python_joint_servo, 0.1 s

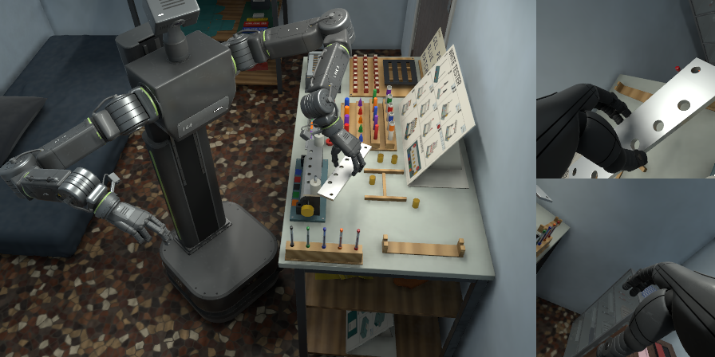R joints 132 104 -112 122 97 -54 -5, 442 -373 292, 31 14 -94, 85 40 34, 71, tips 13 -3 105, 20 81 105, 5 81 106, -8 34 56, -18 33 50. L joints 113 41 -112 109 67 -73 87, 560 162 220, 0 -1 -100, -97 -26 0, 43, tips 13 -12 105, 20 -68 105, 5 -68 105, -8 -35 47, -18 -35 43. Torso joints 699. Base. Camera 1171 -577 1190, -55 42 -72, 66 74 -7
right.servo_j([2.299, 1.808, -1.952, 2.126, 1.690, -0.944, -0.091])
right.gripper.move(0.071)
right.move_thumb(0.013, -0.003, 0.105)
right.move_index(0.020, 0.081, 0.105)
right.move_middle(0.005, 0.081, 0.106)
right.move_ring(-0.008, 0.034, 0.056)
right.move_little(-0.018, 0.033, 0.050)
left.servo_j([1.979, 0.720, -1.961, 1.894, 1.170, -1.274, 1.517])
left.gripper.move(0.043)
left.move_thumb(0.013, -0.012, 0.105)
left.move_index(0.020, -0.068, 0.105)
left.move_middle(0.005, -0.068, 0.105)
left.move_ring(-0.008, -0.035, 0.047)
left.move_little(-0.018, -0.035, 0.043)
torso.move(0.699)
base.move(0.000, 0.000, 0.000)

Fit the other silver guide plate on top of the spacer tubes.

right.servo_j([2.299, 1.809, -1.952, 2.127, 1.690, -0.944, -0.092])
right.gripper.move(0.072)
right.move_index(0.020, 0.082, 0.106)
right.move_middle(0.005, 0.082, 0.106)
right.move_little(-0.017, 0.033, 0.050)
left.servo_j([1.980, 0.719, -1.960, 1.894, 1.171, -1.276, 1.517])
left.gripper.move(0.028)
left.move_thumb(0.015, -0.044, 0.095)
left.move_index(0.019, -0.051, 0.103)
left.move_middle(0.005, -0.051, 0.100)
left.move_ring(-0.009, -0.035, 0.047)
left.move_little(-0.018, -0.034, 0.043)
base.move(-0.003, -0.016, 0.120)
